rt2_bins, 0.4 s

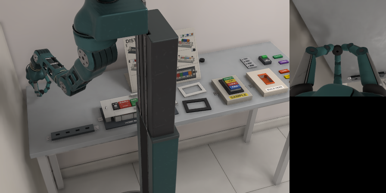R 326 -502 63, 0 0 -100, -70 71 0, 23, tips 0 -20 152, 17 10 152, -17 10 152. Base. Camera 197 968 1159, -21 -74 -64, -96 29 -2

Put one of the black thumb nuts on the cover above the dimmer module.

0 100 174 153 131 128 170 240 128 128 128 128 128 128 128 128 128 128 128 128
